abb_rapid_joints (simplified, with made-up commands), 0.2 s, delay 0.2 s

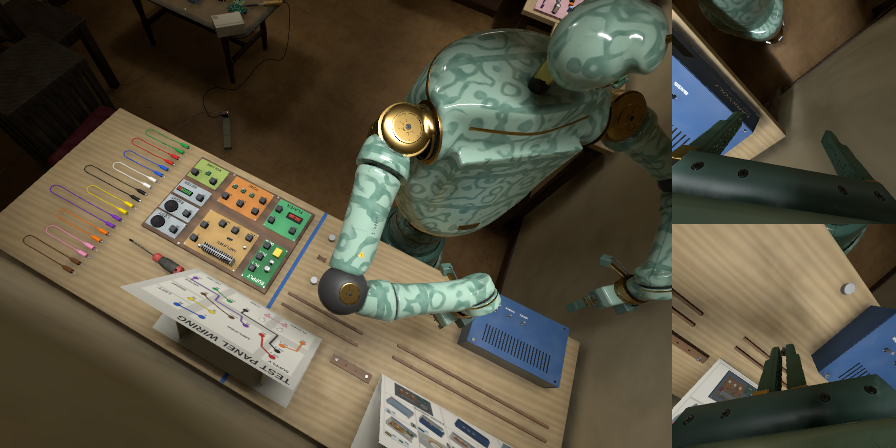R joints 71 34 -96 117 93 -99 98, 345 -110 135, 1 0 -100, -32 95 0, 8. L joints 44 61 -59 111 95 -102 77, 390 320 133, 0 0 -100, 0 100 0, 110. Torso joints 397. Base. Camera 464 -503 1034, -42 17 -89, 20 98 10
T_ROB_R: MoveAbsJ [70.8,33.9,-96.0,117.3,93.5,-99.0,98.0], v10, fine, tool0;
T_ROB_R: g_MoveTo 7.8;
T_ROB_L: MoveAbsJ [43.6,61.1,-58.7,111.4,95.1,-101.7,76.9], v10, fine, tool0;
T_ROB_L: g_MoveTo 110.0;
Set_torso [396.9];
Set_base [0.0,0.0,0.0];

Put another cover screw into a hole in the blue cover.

T_ROB_R: MoveAbsJ [71.9,16.5,-98.4,111.1,95.6,-101.6,110.3], v400, fine, tool0;
T_ROB_R: g_MoveTo 0.0;
T_ROB_L: MoveAbsJ [43.6,61.1,-58.7,111.4,95.1,-101.6,76.8], v10, fine, tool0;
Set_base [-0.1,-0.1,0.0];
